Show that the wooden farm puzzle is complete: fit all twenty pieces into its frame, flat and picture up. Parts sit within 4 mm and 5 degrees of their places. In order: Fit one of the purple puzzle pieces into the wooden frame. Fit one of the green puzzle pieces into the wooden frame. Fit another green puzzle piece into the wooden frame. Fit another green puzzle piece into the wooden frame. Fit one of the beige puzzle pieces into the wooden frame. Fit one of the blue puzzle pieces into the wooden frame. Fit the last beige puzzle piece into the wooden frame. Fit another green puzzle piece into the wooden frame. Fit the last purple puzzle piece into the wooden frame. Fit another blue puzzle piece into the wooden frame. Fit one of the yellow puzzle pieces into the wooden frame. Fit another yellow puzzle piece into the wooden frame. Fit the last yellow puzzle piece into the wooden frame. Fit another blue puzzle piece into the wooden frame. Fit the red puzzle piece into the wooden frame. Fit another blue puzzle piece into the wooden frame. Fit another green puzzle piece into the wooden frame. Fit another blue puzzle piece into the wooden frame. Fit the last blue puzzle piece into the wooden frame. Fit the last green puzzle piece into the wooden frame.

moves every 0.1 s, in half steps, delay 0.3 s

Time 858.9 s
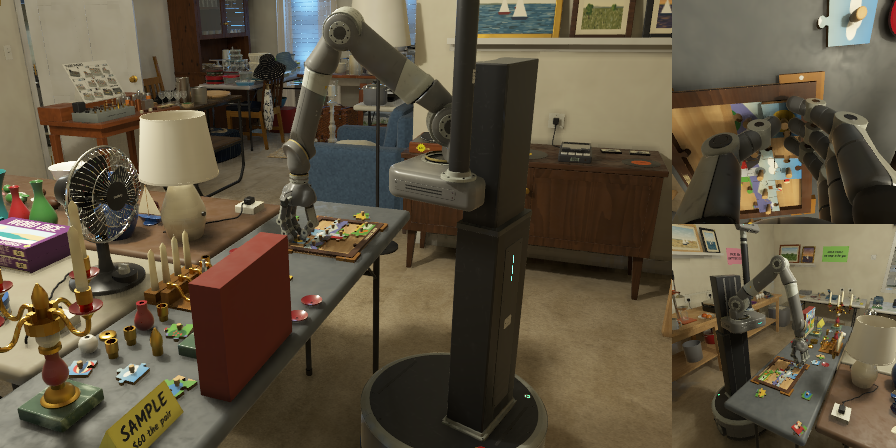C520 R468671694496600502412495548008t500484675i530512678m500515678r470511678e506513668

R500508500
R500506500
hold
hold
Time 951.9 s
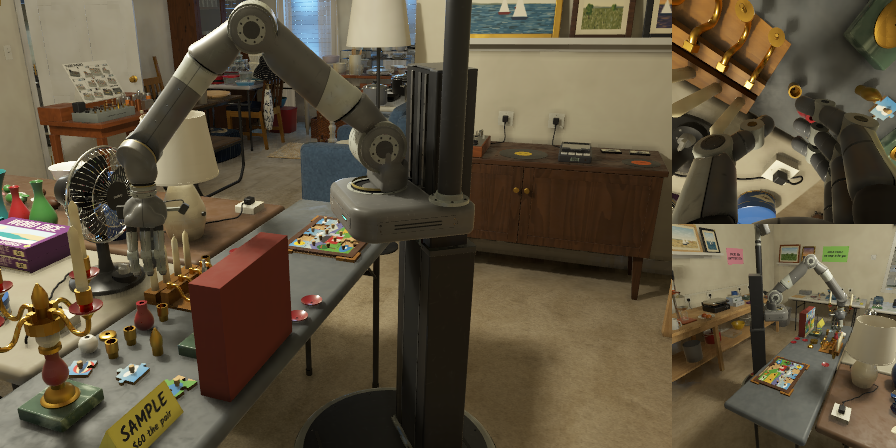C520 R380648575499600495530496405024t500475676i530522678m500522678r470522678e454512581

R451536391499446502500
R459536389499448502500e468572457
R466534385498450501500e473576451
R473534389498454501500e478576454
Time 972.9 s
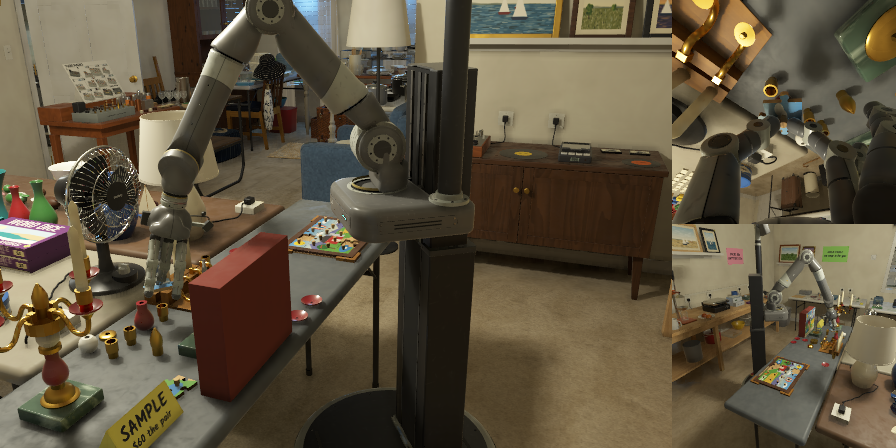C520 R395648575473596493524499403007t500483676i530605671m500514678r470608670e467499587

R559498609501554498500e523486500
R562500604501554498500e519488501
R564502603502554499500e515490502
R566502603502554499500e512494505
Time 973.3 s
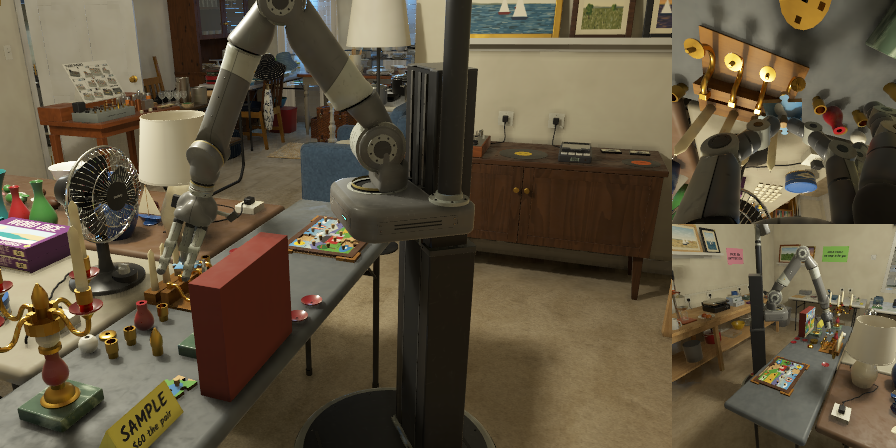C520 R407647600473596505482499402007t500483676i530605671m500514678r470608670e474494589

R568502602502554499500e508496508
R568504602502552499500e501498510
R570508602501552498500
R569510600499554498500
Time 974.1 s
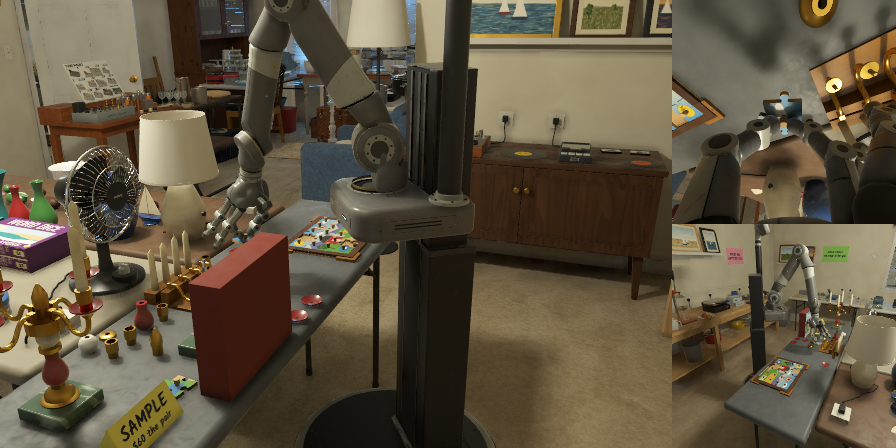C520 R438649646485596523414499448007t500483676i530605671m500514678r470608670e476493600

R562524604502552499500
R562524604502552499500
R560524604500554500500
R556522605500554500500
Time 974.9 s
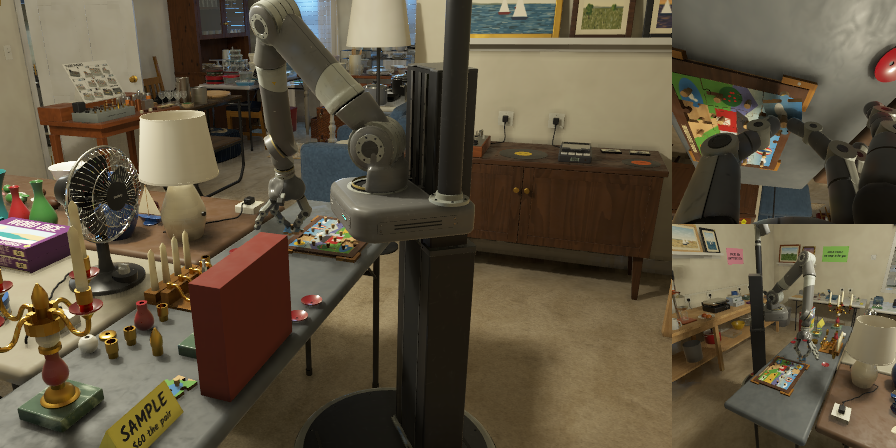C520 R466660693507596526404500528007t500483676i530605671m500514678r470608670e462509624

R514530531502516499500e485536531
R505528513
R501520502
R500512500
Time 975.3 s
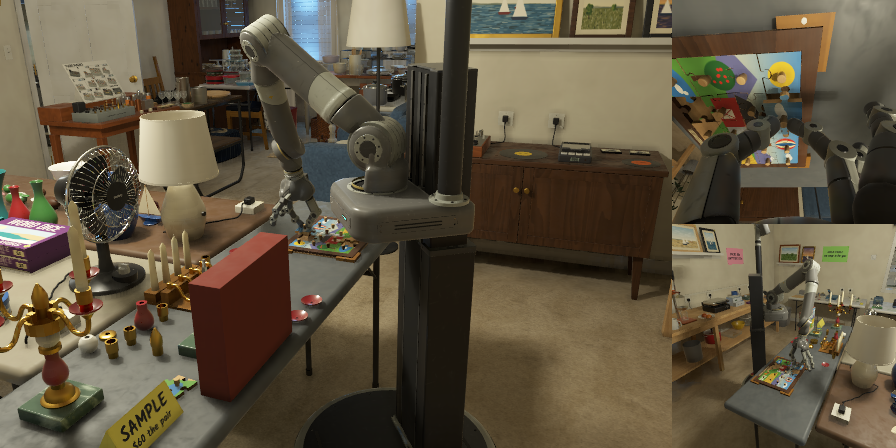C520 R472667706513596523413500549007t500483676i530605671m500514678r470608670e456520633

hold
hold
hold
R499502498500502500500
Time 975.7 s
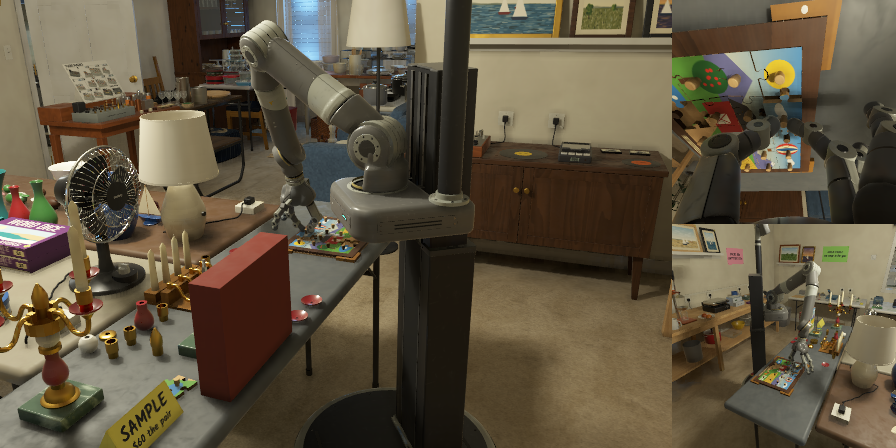C520 R473670707513596524413500549007t500483676i530605671m500514678r470608670e456522635

R499504498
R499506498
R500508500
R500510500
R500510500
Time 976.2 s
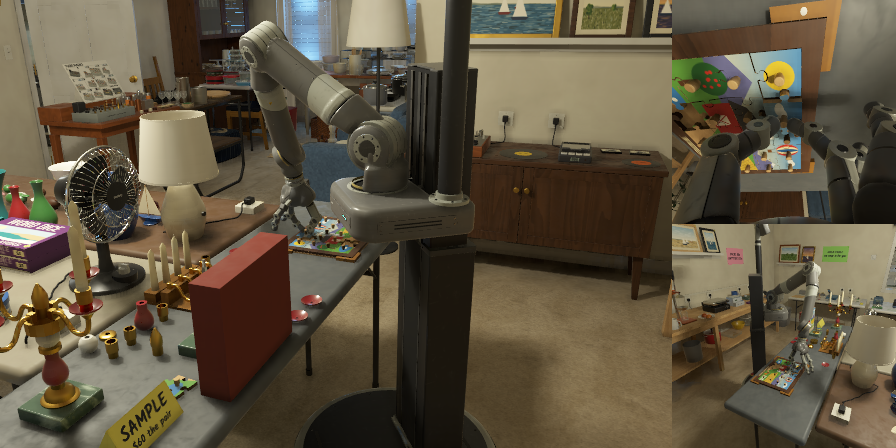C520 R472670706514596524413500550007t500483676i530605671m500514678r470608670e455522635

R500508500
R500504500
R500502500
hold
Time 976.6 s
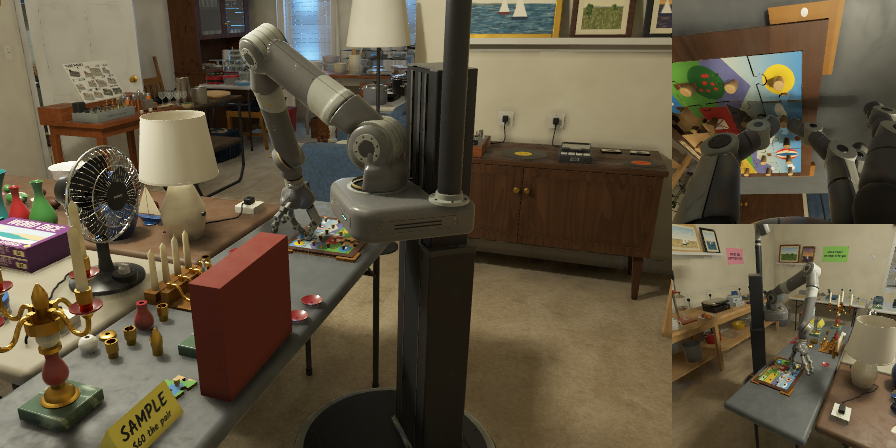C520 R472673706514596524413500550007t500483676i530605671m500514678r470608670e455524636

hold
Rt500503499m500496499r500505497
Rt500501500m500499500r500502499
Rt500499500m500501500r500499500
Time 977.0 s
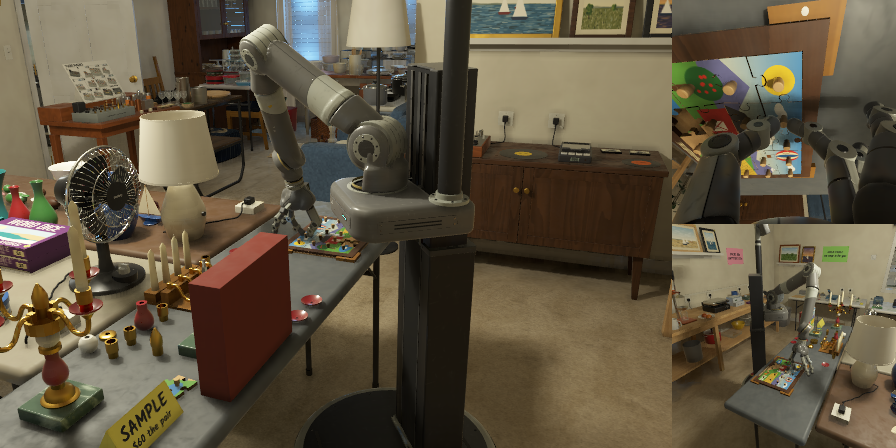C520 R472673706514596524413500550007t500483676i530605671m500514678r470608670e455524637

Rt500498500m500502500r500498501
Rt500496500m500503500r500499501
Rt500495500m500504500
Rt500494500i500509494m500506500r500508495
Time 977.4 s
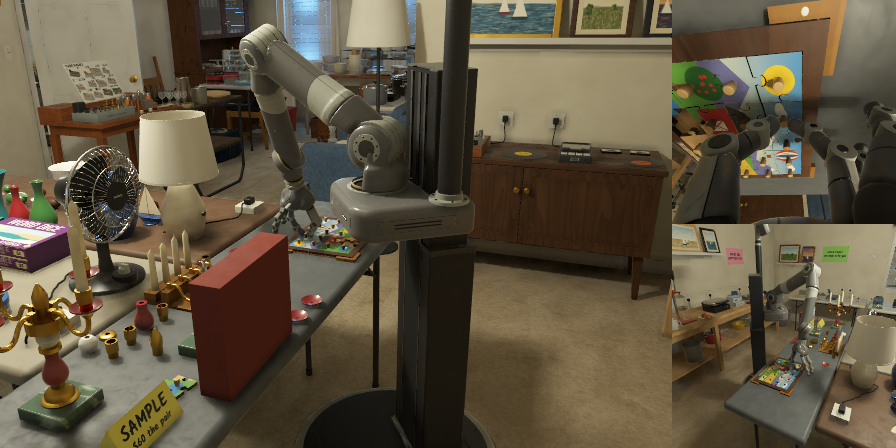C520 R472673706514596524413500550010t500482676i530605671m500515678r470608670e455524637

Ri500512492r500511492
Ri500512492r500512490
Ri500509494m500502500r500509492
Ri500507495r500508493
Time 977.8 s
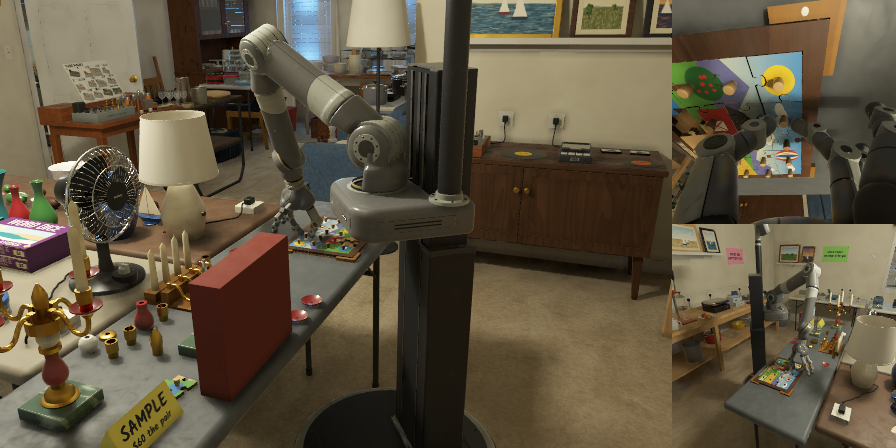C520 R472673706514596524413500550020t500477676i530611667m500521678r470613666e455524637

Ri500506495
R500498500i500504496
R500492500
R499484498r500505496
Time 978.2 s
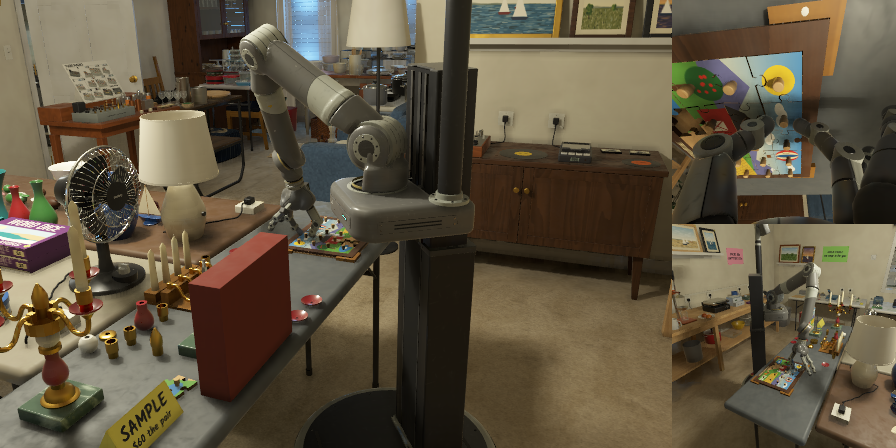C520 R472673706514596524413500550023t500475676i530622659m500522678r470620661e455524637

R498472494
R496462486498498501500i500501500r500503497
R487458464496492501500
R477460442495488503500
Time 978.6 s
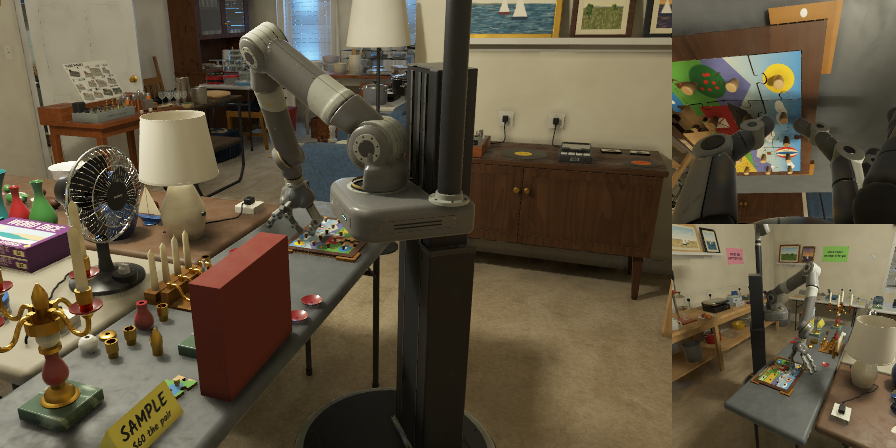C520 R472670706514596524413500549024t500475676i530624657m500522678r470624658e456521634

R464466416491482504500
R457474398487476505500
R454478386486474504500e524456442
R451478383486474504500e521462439
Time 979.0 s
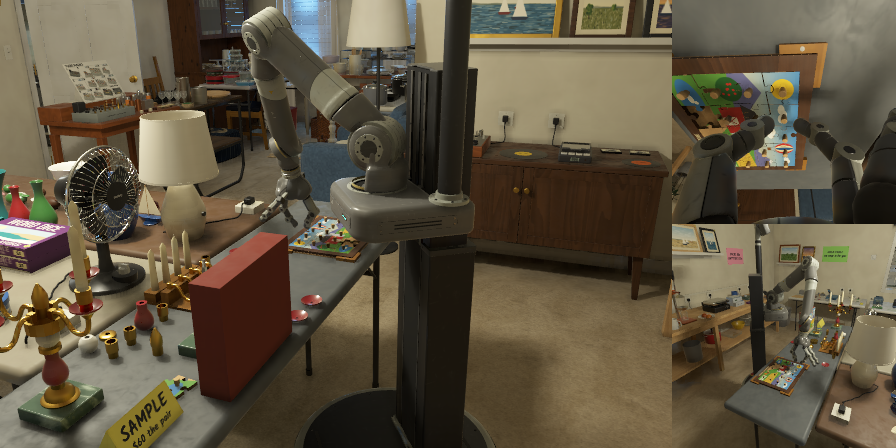C520 R467661693509597521409499541024t500475676i530625657m500522678r470625657e460511625

R449478383485474504500e524466442
R451480383485474504500
R451480383484476502500
R449478381484474502500
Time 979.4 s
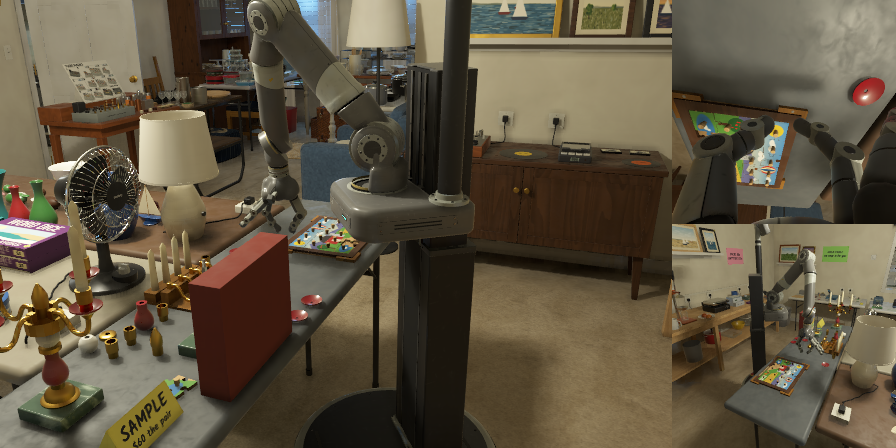C520 R456656667502599512402499521024t500475676i530625657m500522678r470625657e466501612

R449478383484474502500
R449478383484474500500
R449478383483474498500
R447480384483474498500
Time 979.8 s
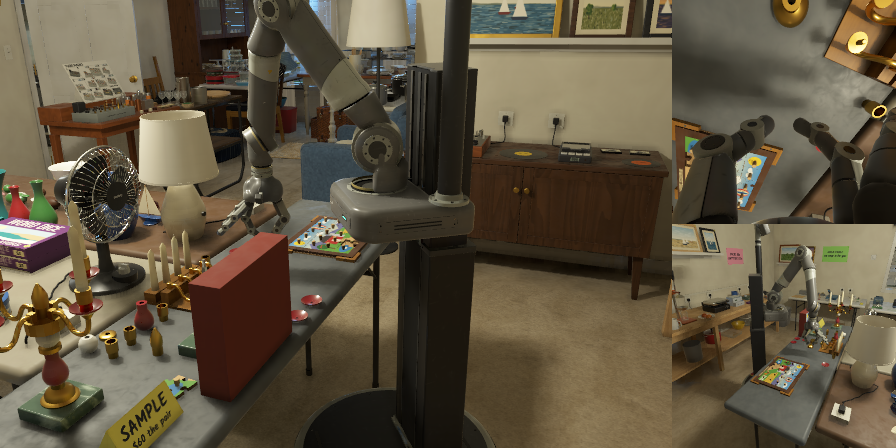C520 R445651641498600502400498502024t500475676i530625657m500522678r470625657e472495600

R449484383483474498500e503498464
R449488383485476500500
R449496381487478497500
R449504381487478497500
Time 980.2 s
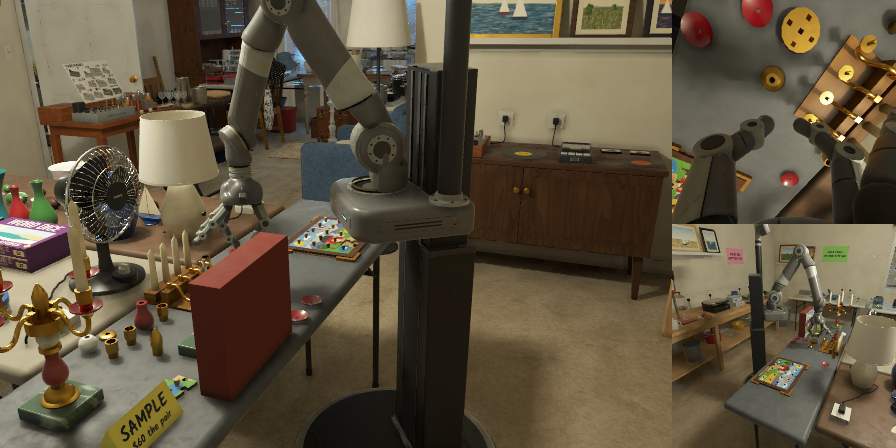C520 R434646614501599490402499481024t500475676i530625657m500522678r470625657e475493591

R450512381489480497500
R452516378489480497500
R452518378489480497500
R450518381491482496500
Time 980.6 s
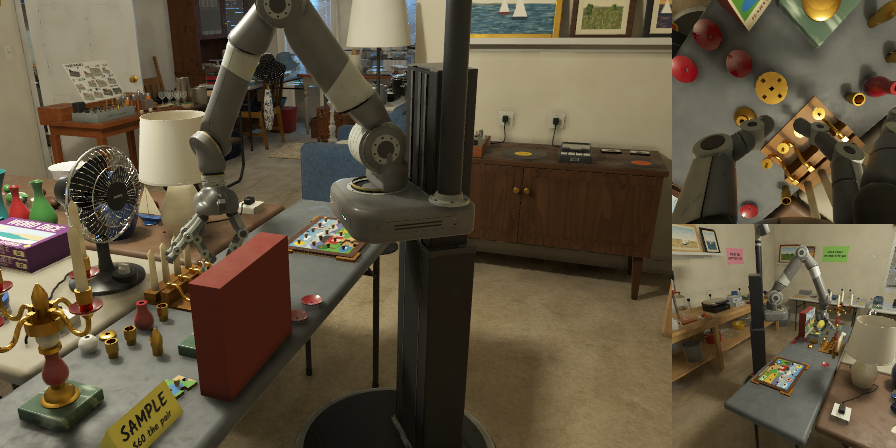C520 R423647588506598482406499465024t500475676i530625657m500522678r470625657e471497583

R452516380491482496500e465540453
R454518378491482496500e465544453
R457520381491482496500e464548458
R465522389489484497500e465550461
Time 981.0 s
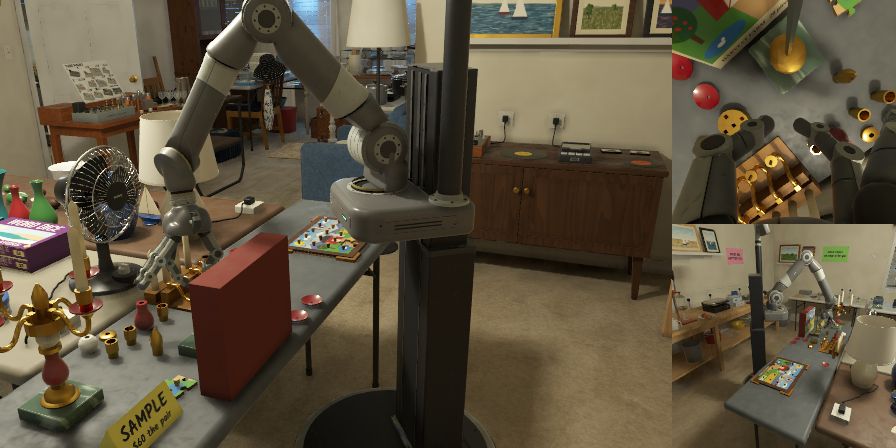C520 R412651560513597477413500451024t500475676i530625657m500522678r470625657e463505573

R479524396488488495500
R494526404490490494500
R508528417493494498500
R517530430496498499500
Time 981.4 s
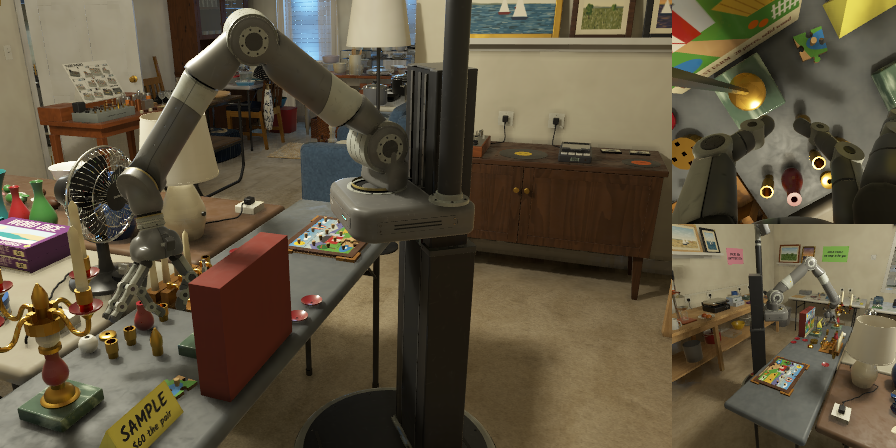C520 R405655535520594473419500441024t500475676i530625657m500522678r470625657e456516563

R523528438
R527526443
R529524445
R528524449500502500500
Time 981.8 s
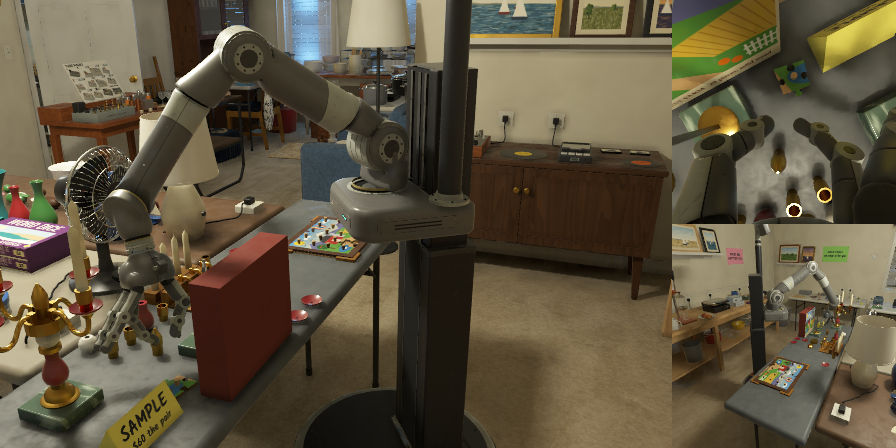C520 R408662518523593471422500438024t500475676i530625657m500522678r470625657e454522556

R524522457
R520518464
R512510476
R509504487
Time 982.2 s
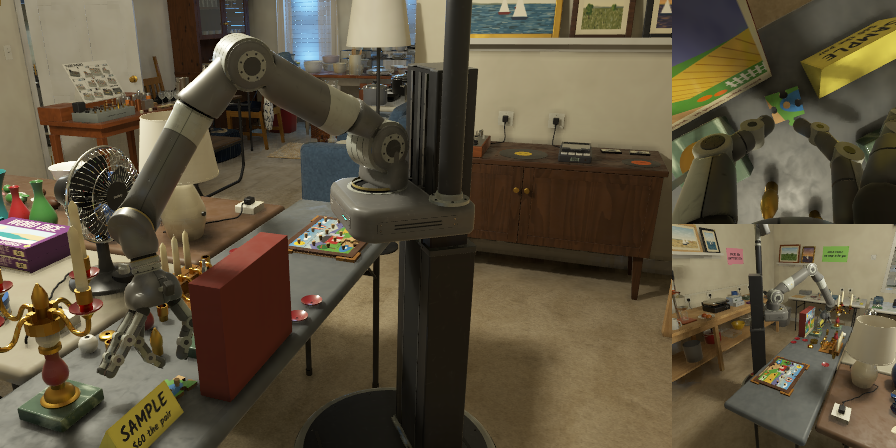C520 R415667507523593471421501439024t500475676i530625657m500522678r470625657e455526550

R505502495
hold
hold
hold
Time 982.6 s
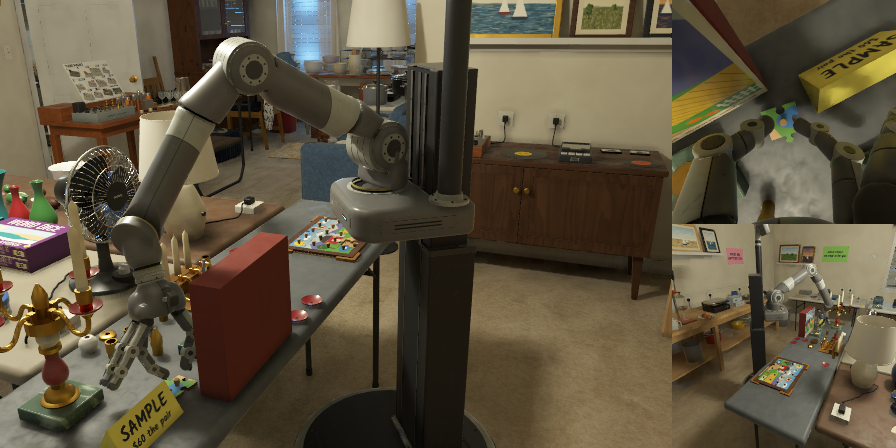C520 R417669503523593471421500439024t500475676i530625657m500522678r470625657e456526548

R499508502t500502499m500497499r500499501
R499516502t500503499i500497503m500495498r500494505
R498522501t500501500i500499500m500499500r500500501e494514493
R500520500t500502499i500498502m500497499r500497502e496514493
R500514500t500502501i500502498m500500501r500503497e497510497
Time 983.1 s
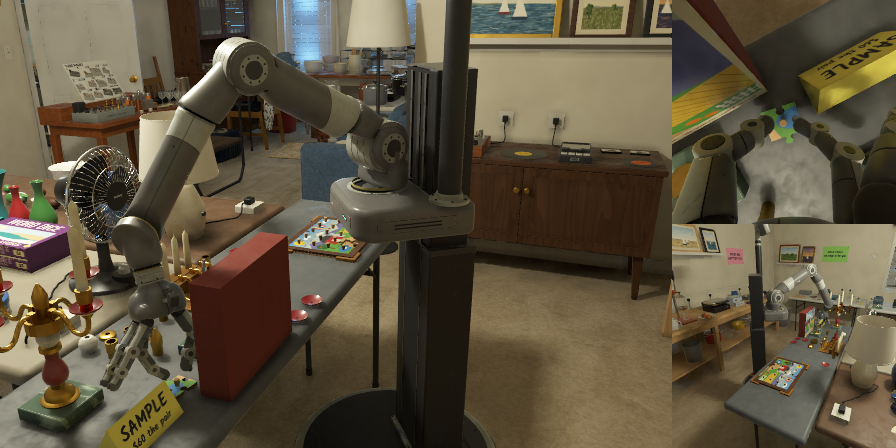C520 R417670503523593471421501439022t500476675i530625657m500521678r470625657e455528548

R500508500t500503501m500497501
Rt500503501r500503498
R500502500t500504500m500496500
Rt500505500m500495500
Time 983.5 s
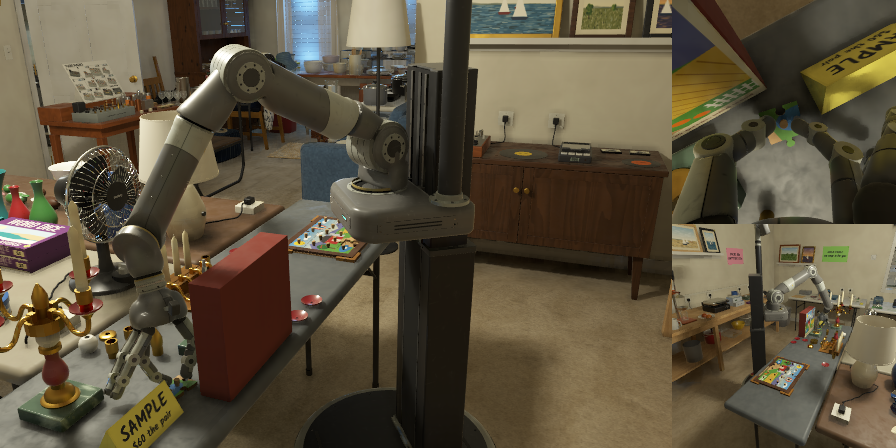C520 R416674503523593471421500439018t500478675i530624658m500519677r470623658e454530547

Rt500502499i500502498m500497499r500499501
Rt500504499i500499501m500494498r500496504
Ri500496503r500493506
R500498500t500504499i500495504r500492507
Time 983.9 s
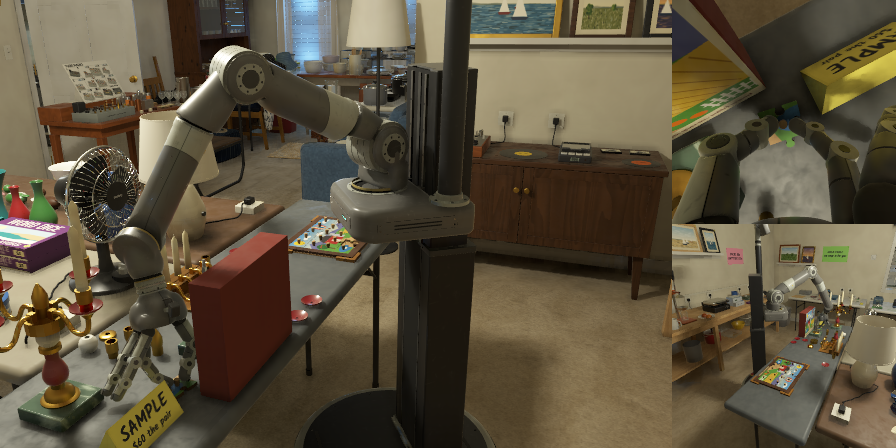C520 R416675503523593471421500439010t500482676i530622660m500515678r470625657e454530547

R500494500i500495504r500493505
R501490502i500494504r500494504
R499480502r500496503
R495472505r500493504
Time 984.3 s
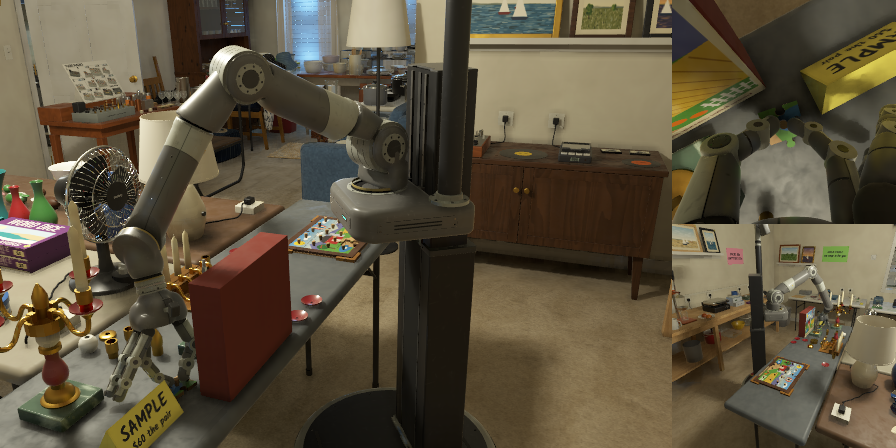C520 R416674503523593471421500439008t500483676i530617663m500514677r470618663e454530547

R489466515499500498500i500495503r500493504
R484460527499498496500i500494504r500495503
R478458541499496498500r500496502
R474458552499496498500
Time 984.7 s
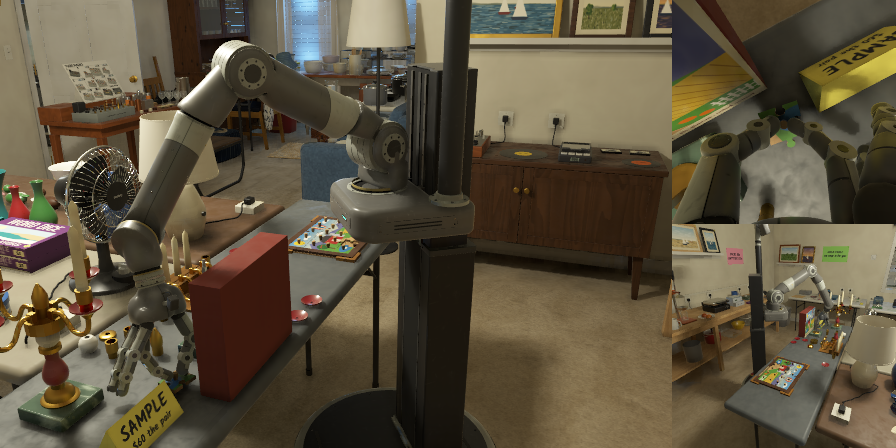C520 R416669504523593471421500439008t500483676i530612667m500514677r470611668e455526549

R474458560501496498500
R474460567499494498500
R478464576500494500500
R485466585500494500500e503476536
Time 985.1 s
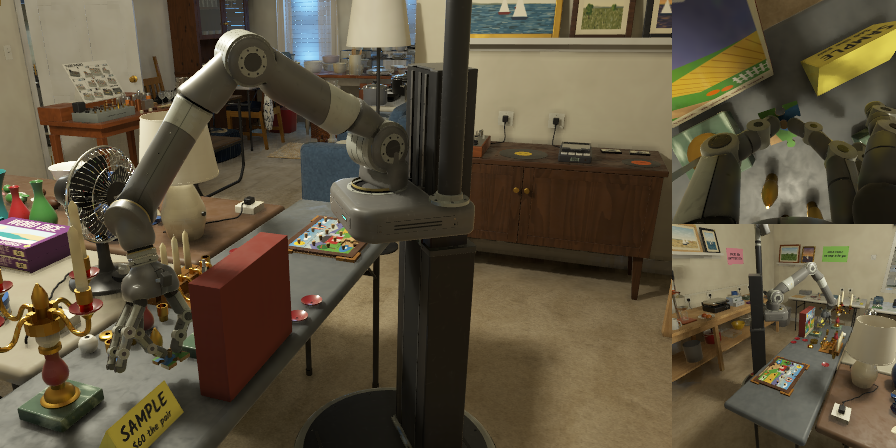C520 R411660514525592471422501437008t500483676i530606671m500514677r470605671e455521556

R497470594500494500500
R508474601500494500500
R520478608500496500500
R533482611500496500500
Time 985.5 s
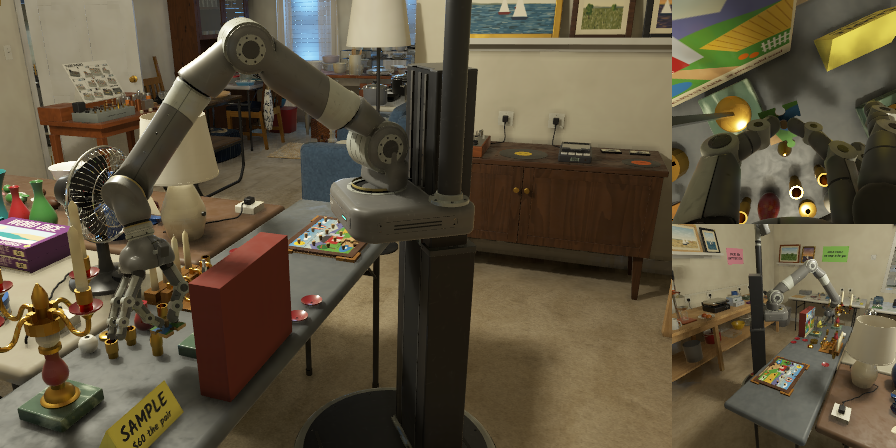C520 R407652531526592471425500433008t500483676i530606671m500514677r470605671e456515565

R545486610502496499500
R550490613502496499500
R552490615502494499500e519472543
R555490616e519476541
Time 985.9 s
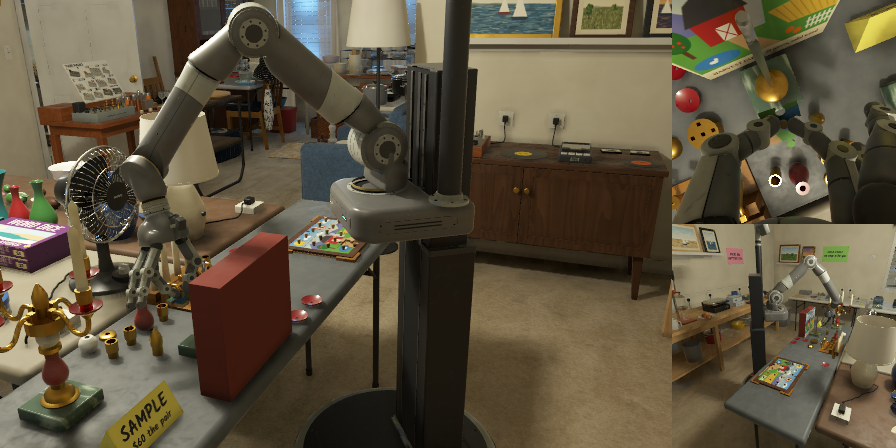C520 R412647556526592472428499431008t500483676i530606671m500514677r470605671e459507578

R556494614501496498500
R560498611501496498500
R565504607
R570510604502498499500
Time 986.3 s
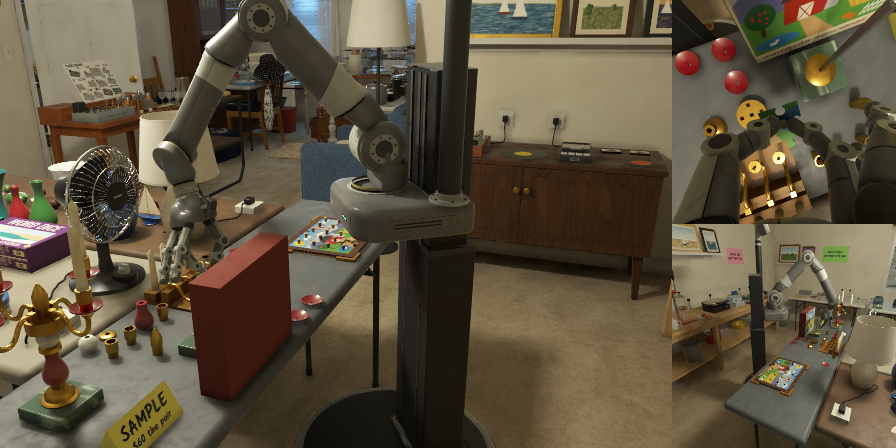C520 R424645582526593473430499429008t500483676i530606671m500514677r470605671e464501588

R574512601
R578514600
R578516600
R577518598
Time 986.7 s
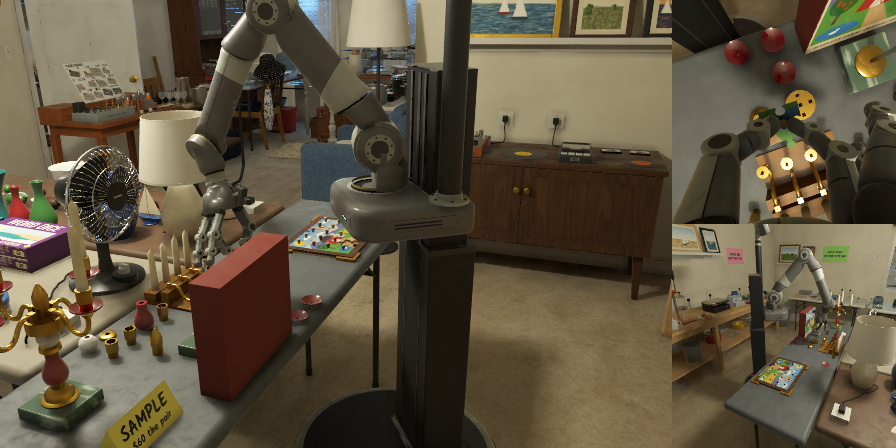C520 R439646605527593474431499428008t500483676i530606671m500514677r470605671e467498600

R578518600e500510548
R578516600
R577516598
R578516600502498499500
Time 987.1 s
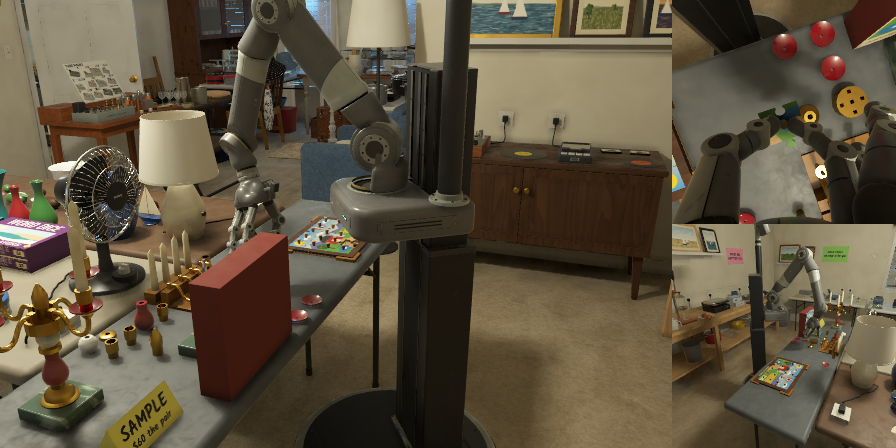C520 R457650628527593474431499428008t500483676i530606671m500514677r470605671e469499612

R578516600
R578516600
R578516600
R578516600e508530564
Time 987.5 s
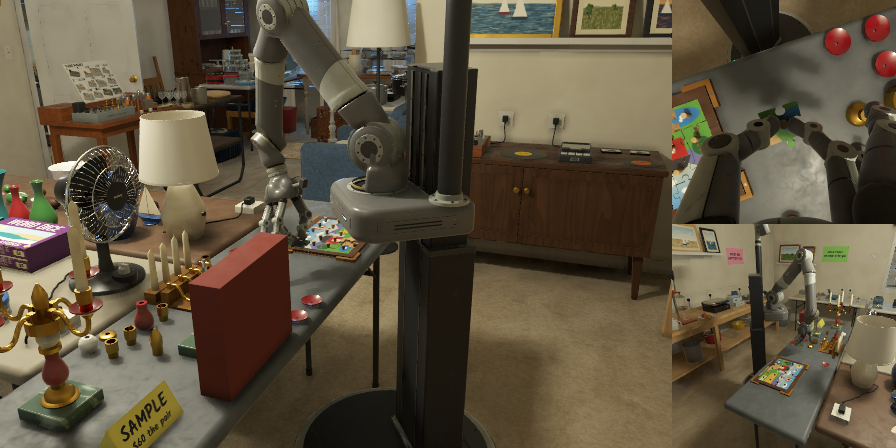C520 R474654650527593474432499427008t500483676i530606671m500514677r470605671e470503626

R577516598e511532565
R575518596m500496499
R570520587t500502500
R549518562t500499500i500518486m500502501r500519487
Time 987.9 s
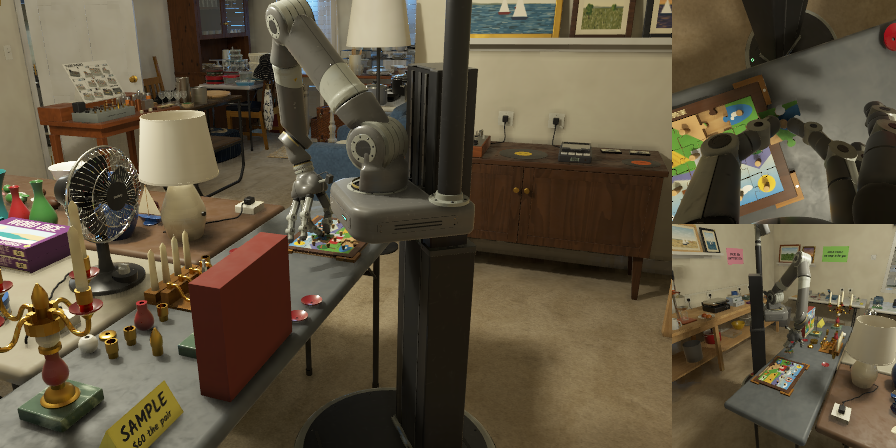C520 R492658672527593474432499427003t500485675i530606671m500511676r470605671e473509642

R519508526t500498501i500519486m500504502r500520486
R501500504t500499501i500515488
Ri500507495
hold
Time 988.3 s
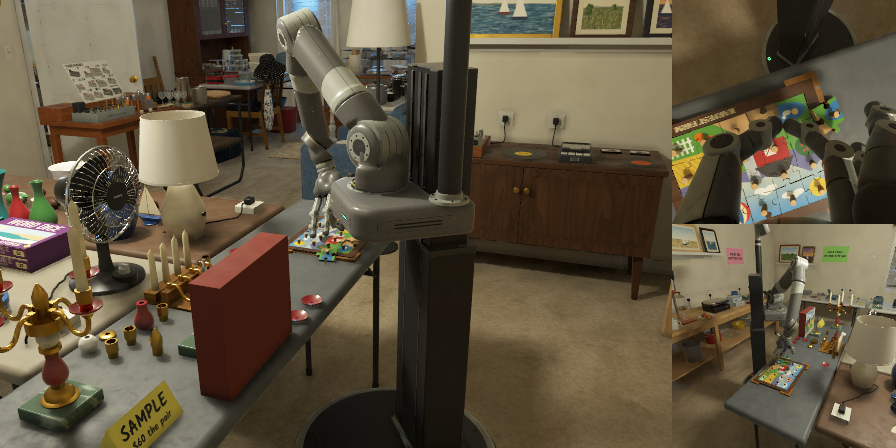C520 R505661689527593474432499427001t500486675i530613666m500510676r470614665e478515653

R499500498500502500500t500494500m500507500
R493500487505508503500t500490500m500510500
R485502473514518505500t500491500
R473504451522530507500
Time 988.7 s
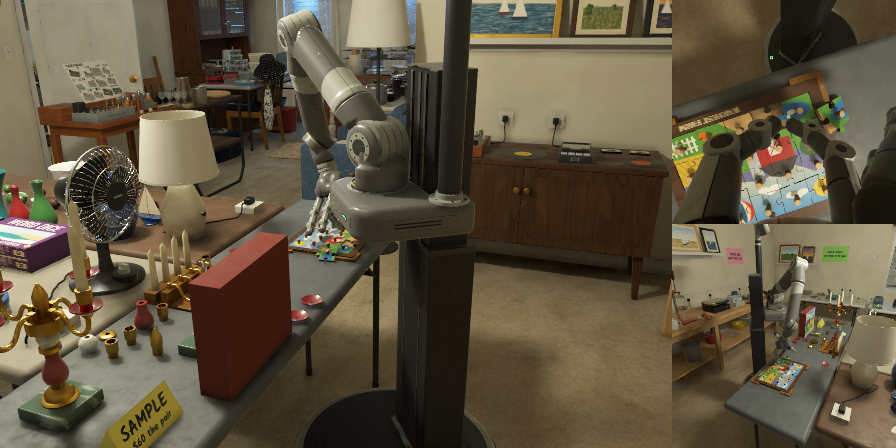C520 R505661689527593474432500427004t500485676i530625657m500513678r470624657e477515652

R462508433531540508500
R453510423537546507500
R455512423538544505500
R465514437532534502500
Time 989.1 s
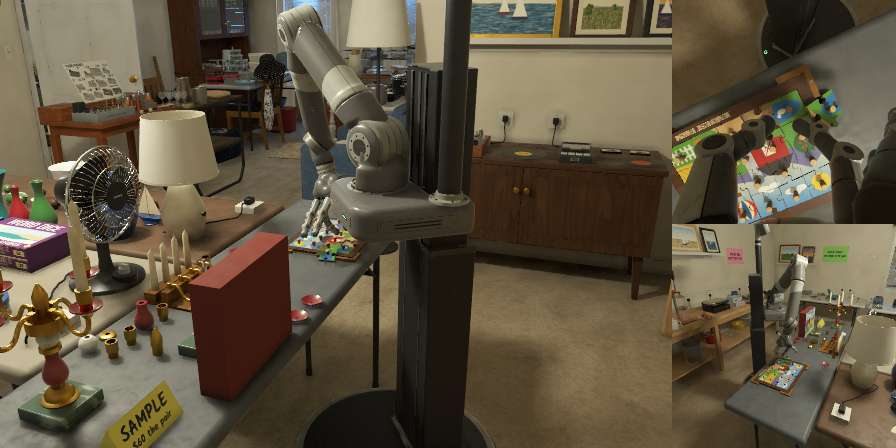C520 R500662681520596482420506441023t500476676i530625657m500522678r470625657e478508644

R477512458521524501500
R489510480508512500500
R496508493502504499500
hold
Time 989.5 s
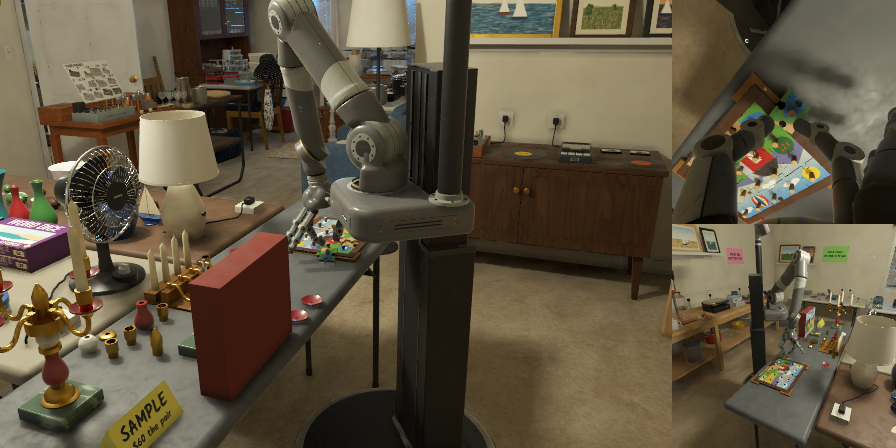C520 R491665666515599503406515470024t500475676i530625657m500522678r470625657e472504632

R499500498
hold
hold
R501510504t500501500m500499500
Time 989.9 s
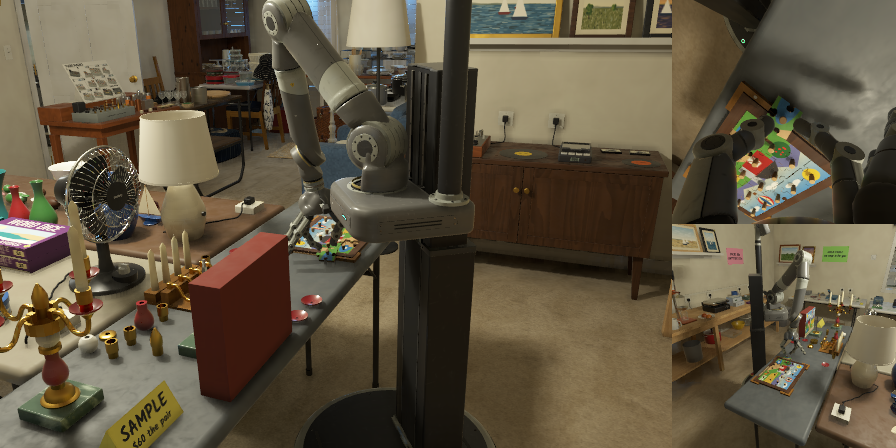C520 R490667665515599505405516475024t500475676i530625657m500522678r470625657e471504632

R502518506t500504499i500496503m500495499r500496503
R502520508t500503500i500500501m500497500r500500499
R502518506r500500501
R501514504t500503499i500496504m500496499r500496503
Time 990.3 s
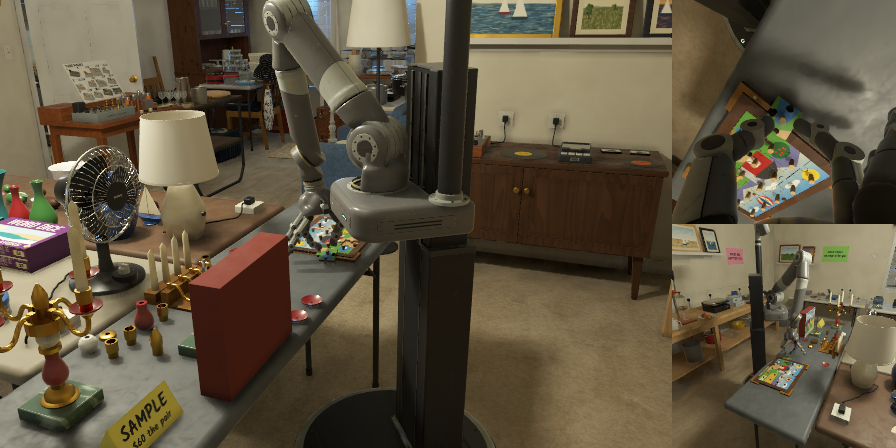C520 R490668665515599505405516474023t500476676i530625657m500522678r470625657e471506634

R501508504t500504500i500502499m500496500r500502499
Rt500504500
Rt500504501m500497501
Rt500504501m500497501
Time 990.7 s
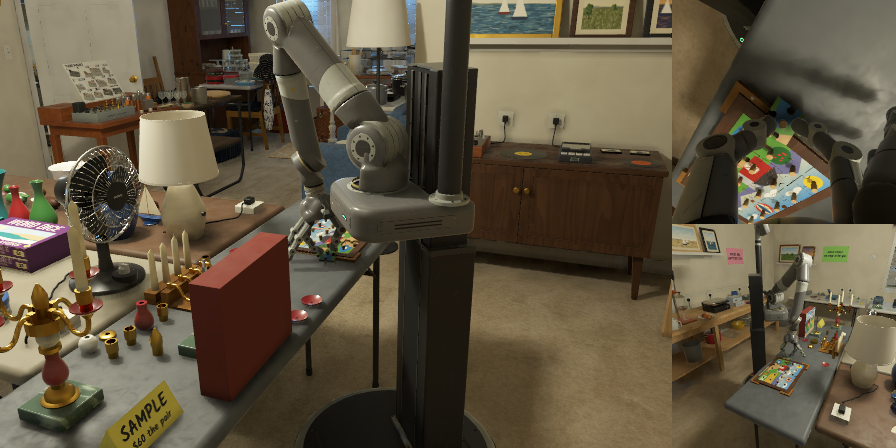C520 R491672666515599505405516474016t500479675i530622659m500518677r470621659e471508638

Rt500502499i500500499m500497499r500499501
Rt500503499i500497503m500494498r500495504
Rt500503498i500495504r500493506
Rt500505499i500495504m500494498r500492506
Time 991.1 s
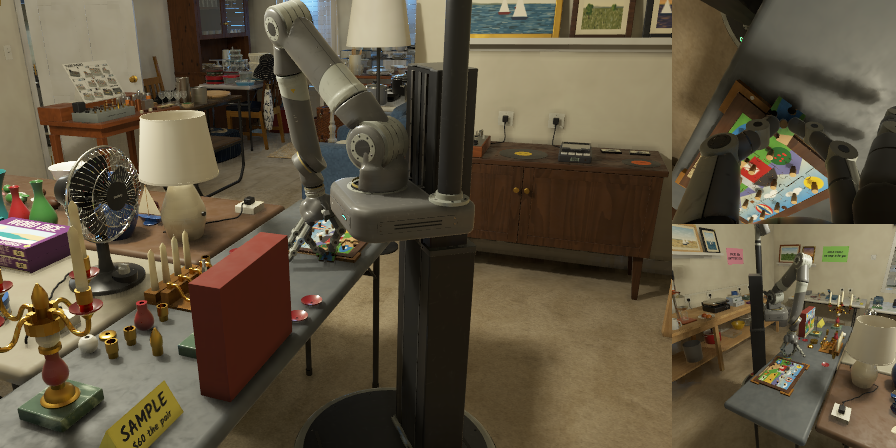C520 R491672666515599505405516474009t500483676i530623658m500515678r470625657e471508638

R500494500i500496503r500492506
R501484502i500494504r500492506
R503474505499500502500i500495504m500494498r500492505
R510468514495502503500i500494504r500493505
